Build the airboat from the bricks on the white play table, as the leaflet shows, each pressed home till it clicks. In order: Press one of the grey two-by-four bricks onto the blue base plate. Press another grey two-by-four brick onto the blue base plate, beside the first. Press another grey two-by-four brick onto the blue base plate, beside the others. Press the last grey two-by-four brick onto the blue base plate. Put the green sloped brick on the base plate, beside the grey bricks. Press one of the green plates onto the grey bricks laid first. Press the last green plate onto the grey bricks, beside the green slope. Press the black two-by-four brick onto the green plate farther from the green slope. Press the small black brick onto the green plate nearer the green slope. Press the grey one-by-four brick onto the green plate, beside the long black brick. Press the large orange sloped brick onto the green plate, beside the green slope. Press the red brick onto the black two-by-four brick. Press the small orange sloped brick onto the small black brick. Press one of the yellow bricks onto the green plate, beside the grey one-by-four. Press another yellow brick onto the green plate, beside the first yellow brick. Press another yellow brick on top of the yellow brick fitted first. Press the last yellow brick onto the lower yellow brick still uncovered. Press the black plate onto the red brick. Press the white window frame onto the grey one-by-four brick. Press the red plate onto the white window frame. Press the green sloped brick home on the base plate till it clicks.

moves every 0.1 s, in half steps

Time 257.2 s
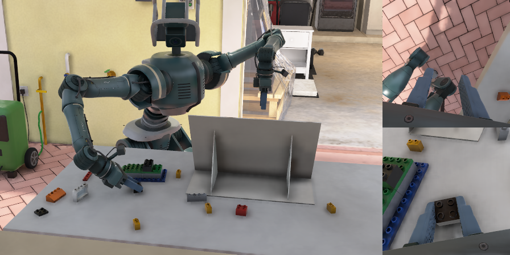C519 R458677617573561531539500408031e397604660 L576641728500600500494500400040e596581800

hold
hold
R500502500500500500515
hold
R500502500
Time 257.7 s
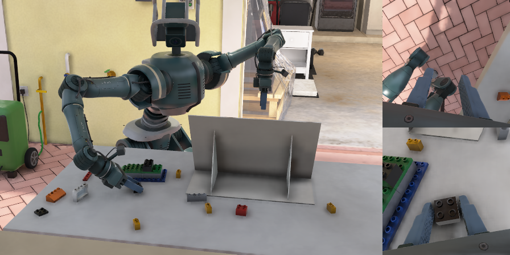C519 R457678617573561531539500408044e397604660 L576641728500600500494500400040e596581800

hold
R500496500
R500478500
R500456500
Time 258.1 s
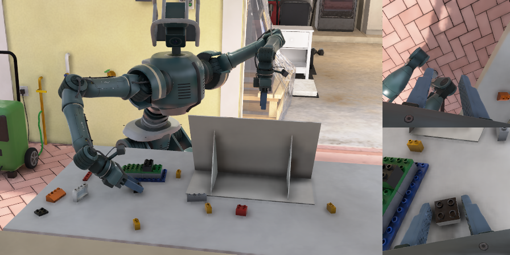C519 R458676617573561531539500408046e396603660 L576641728500600500494500400040e596581800

R500434500500500502500
R500426498498500506500
R498448498494500516500
R496476498488500526500
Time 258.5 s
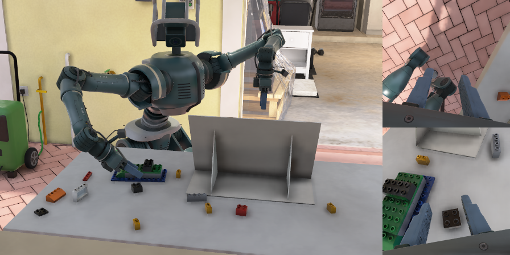C519 R457663617569566529539500408046e395596664 L576641728500600500494500400040e596581800

R496490496486500530500
R496490496486500532500
R498490498486500532500
R500492500486500532500
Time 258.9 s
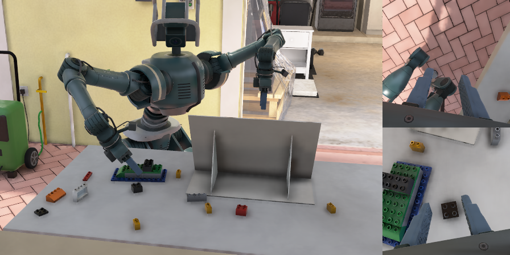C519 R457661617551583522539500408046e396589666 L576641728500600500494500400040e596581800

R502498502486500532500
R502506502486500532500
R502512500486500532500
R498514498486500532500
